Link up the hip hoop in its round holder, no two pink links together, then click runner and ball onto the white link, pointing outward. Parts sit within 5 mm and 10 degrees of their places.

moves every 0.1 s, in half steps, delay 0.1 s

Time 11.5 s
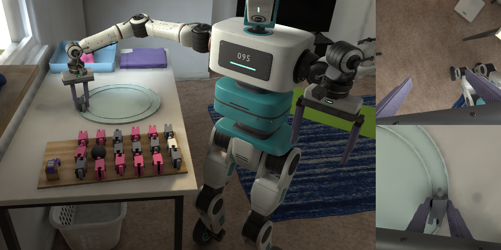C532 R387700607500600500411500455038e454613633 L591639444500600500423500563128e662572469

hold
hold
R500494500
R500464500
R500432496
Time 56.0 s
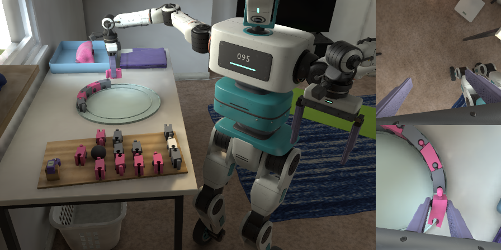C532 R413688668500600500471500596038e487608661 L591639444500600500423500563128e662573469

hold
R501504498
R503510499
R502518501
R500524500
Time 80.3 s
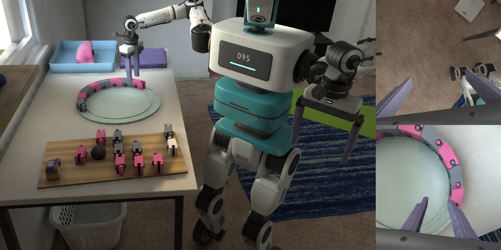C532 R439683650500600500550500587050e512602667 L591639444500600500423500563128e662572469

R484500395498522499500e444506491
R484500395498524499500e442502488
R482500394500524500500e434504484
R484500395500524500500e432510481
R482500394497524501500e428510474
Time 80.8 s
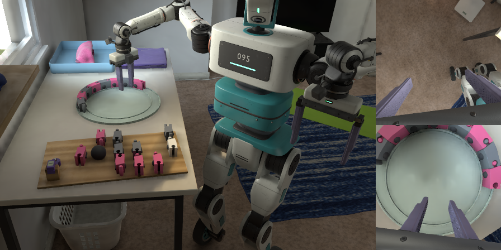C532 R435683621500600501567499574050e497602664 L591638444500600500423500563128e662573469

R484502395498522499500e424514468
R484500395500522500500
R484500395500524500500
R483500397500524500500
R483500397500524500500
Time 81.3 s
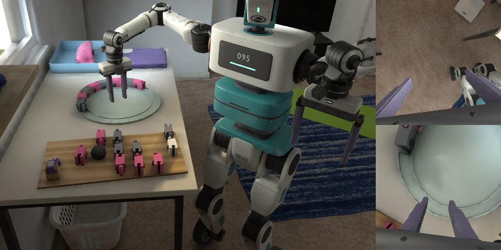C532 R430683592501600501582499558050e475606654 L591639444500600500423500563128e662572469

R482500394497524501500
R482500394497522501500
R484500395500522500500
R484502395500524500500
R483508397499522502500
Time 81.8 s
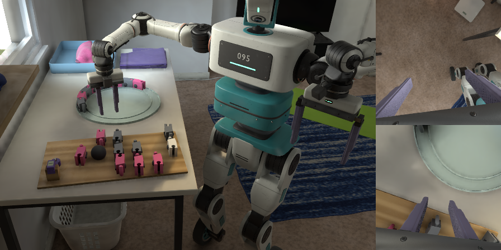C532 R426683563501600500592499539050e455611635 L591639444500600500423500563128e662572469

R482516398499522502500e456514410
R486524409499520502500
R488528428499516502500
R493526454500510500500
hold
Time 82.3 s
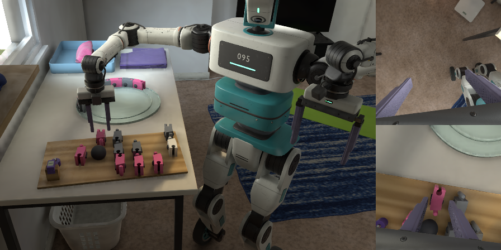C532 R422689540501600501598499521050e445616612 L591639444500600500423500563128e662573469

R499502497497500501500
hold
hold
R500524500
R499546502
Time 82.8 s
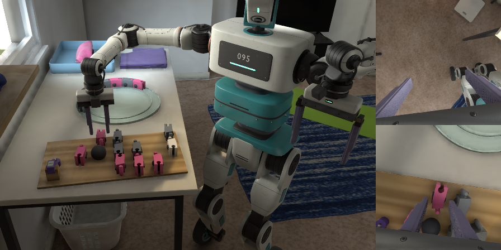C532 R421690538500600500598500521050e444617610 L591639444500600500423500563128e662573469

R499548502
R500536500499500502500
R502520501
hold
hold
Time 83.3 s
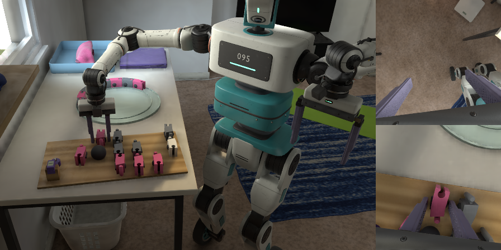C532 R422699539500600500598500521050e444620610 L591639444500600500423500563128e662573469

R500500500500500500460
R498500499500500500460
R500500500500500500460
R500500500
R500500500500500500460
hold
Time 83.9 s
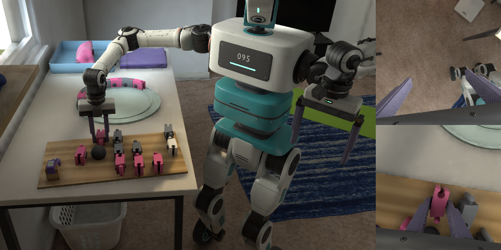C532 R421699539500600499598500521038e444620610 L591639444500600500423500563128e662573469

R500496500
R500478500
R500456500
R500444500
R498442504500498500500
R487450527500492500500
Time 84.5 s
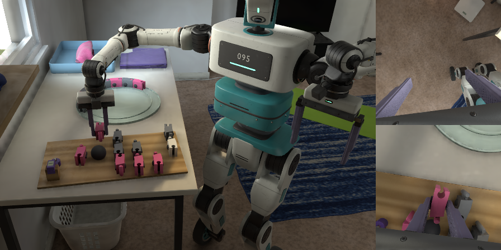C532 R421690539500600499598501521038e444618611 L591639444500600500423500563128e662573469

R476460555500484500500
R465476578501476498500
R459488591501470498500
R453496597502470501500
R453500597502470501500
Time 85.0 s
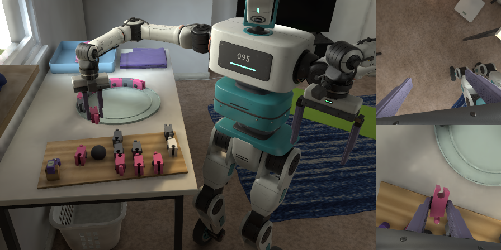C532 R413682557500600499592500540038e448614622 L591639444500600500423500563128e662573469

R455500598500470500500
R453502597500470500500
R453510597501470503500
R457516595501470503500
R465522578502474501500
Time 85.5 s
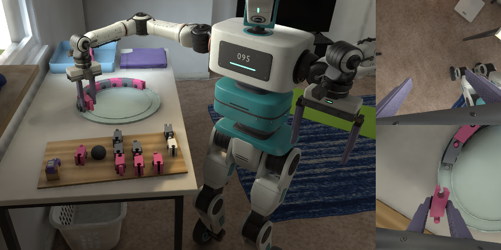C532 R400684584500600499577501564038e455612635 L591639444500600500423500563128e662573469

R472522558502482501500
R484514530502490501500
R495504511
hold
hold
R501506498498502499500
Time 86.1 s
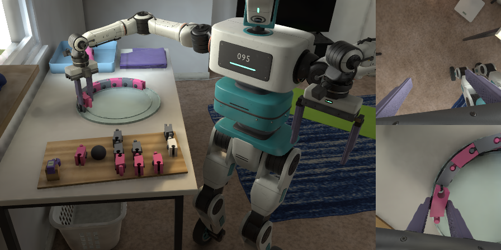C532 R396687595500600500569500573038e457611637 L591639444500600500423500563128e662573469

R501512498
R501518498500502500500
R500524500
R499536502
R498546504
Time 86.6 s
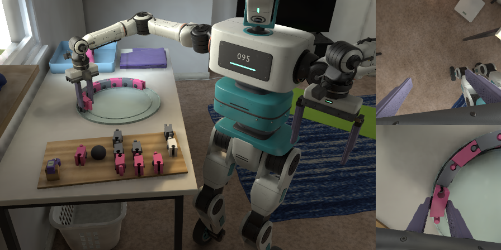C532 R396691594500600500570500572038e457612637 L591639444500600500423500563128e662573469

R497542501
R498532499
R500518500
hold
hold
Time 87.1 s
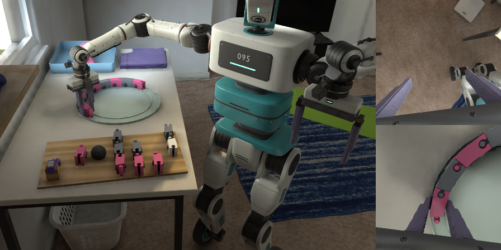C532 R395700595500600500570500572038e455613635 L591639444500600500423500563128e662573469

hold
R500504500500500500512
hold
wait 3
R500498500
R500478500
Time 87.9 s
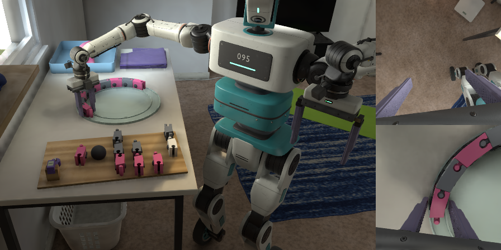C532 R395701595500600500570500572050e455613635 L591639444500600500423500563128e662573469

R500444500
R499420502
R500408500
R502428501
R502466501
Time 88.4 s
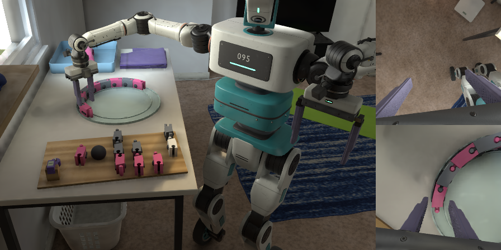C532 R395685595500600500570500572050e457611637 L591639444500600500423500563128e662573469

hold
hold
hold
hold
hold
B500500506
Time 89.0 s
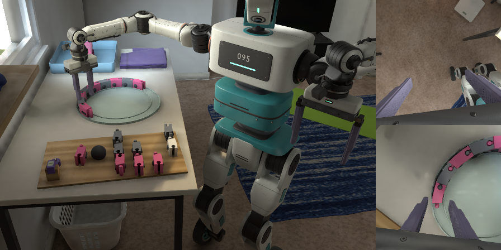C532 R395681595500600500570500572050e457611638 L591639444500600500423500563128e662573469

B500500516
B500500528
R499498497500498500500 B500500538
L502500501 B500500548
R499500497 B500500557
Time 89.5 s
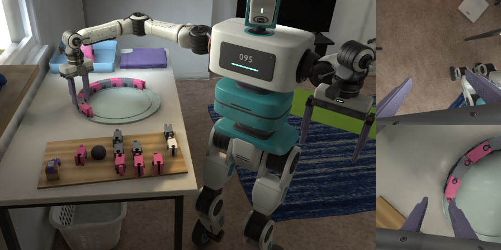C532 R393681581500600500564500577050e452611628 L600639446500600500418500557128e669573476

L503500499 B500500565
R501500498 B500500571
B500500574
B500500577
B500500578
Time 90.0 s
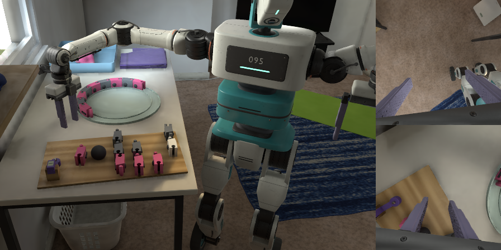C532 R394681535500600500542500591050e439611596 L628639456500600500406500535128e688573502

B500500577
B500500574
B500500569
B500500563
B500500556
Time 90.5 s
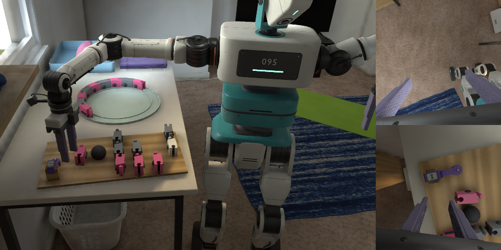C532 R409681486500600500515500599050e435611556 L656639476500600500400500507128e700573537

B500500547
R499500502 B500500537
L498500499 B500500526
R497500501 B500500515
R496500503 L498500499 B502500505
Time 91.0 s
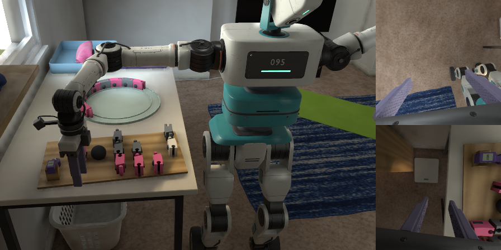C532 R424681460500600500498500600050e438611533 L669639491500600500400500491128e702573558

B510500500
B522500499
B536500500
B547500500
B555500500
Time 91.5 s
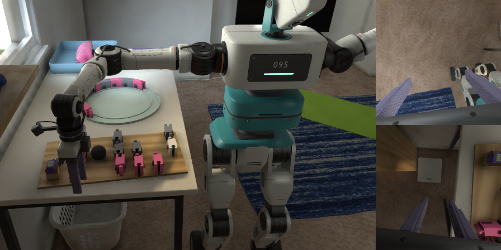C532 R425681450500600499498501600050e439611524 L670638483500600500401500490128e703573550

R501502498 B560500500
B562500500
B561500500
B557500500
B550500500
